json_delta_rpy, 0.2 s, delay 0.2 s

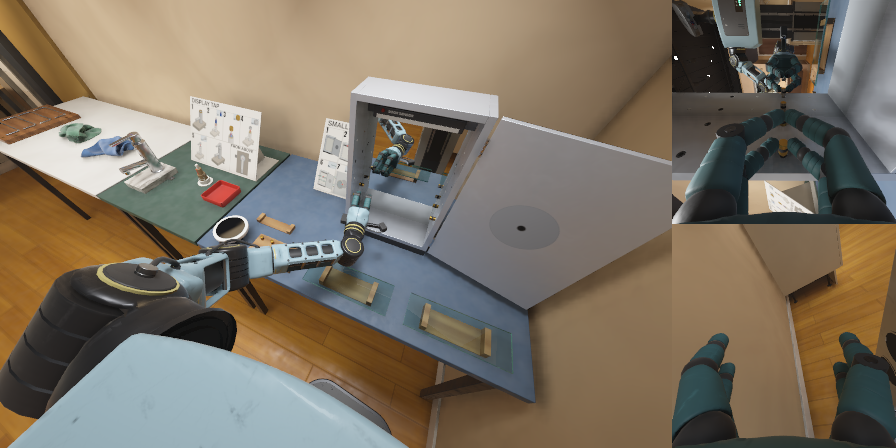R -76 -239 616, -89 -22 -40, -1 89 -46, 112, tips 19 -66 131, 19 66 131, -19 66 131, -19 -66 131. L 647 237 964, 97 26 0, 0 0 -100, 0, tips 19 7 130, 19 -6 130, -19 -13 132, -19 11 131. Base. Camera 119 39 1479, 56 33 -76, 50 -87 0

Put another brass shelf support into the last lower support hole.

{"left": {"position": {"x": 0.0, "y": 1.0, "z": 0.0}}}
